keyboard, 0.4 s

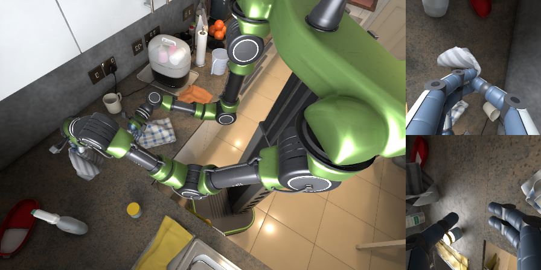R -275 846 475, -40 77 -49, 32 62 72, 43, tips 0 -31 146, 12 30 147, -12 30 147. L -374 631 336, -42 90 6, -77 -39 50, 0, tips 0 4 145, 12 -4 147, -12 -4 146. Base. Camera 1903, 7 84 54, 100 -9 0

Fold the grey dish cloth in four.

R> a10 f2 s9 k9 e6 l11 x1
